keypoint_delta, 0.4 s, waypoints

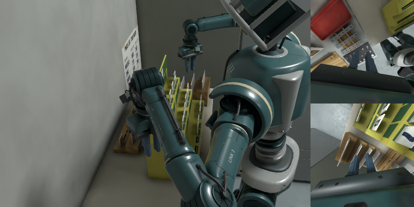R 129 722 1360, 0 100 -1, -87 -1 -49, 20. L -39 572 632, 0 100 0, 83 0 56, 20. Base. Camera 922, -3 56 83, 100 6 0

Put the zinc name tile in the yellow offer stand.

R517545540506500480496501523 L500500500 B500500500
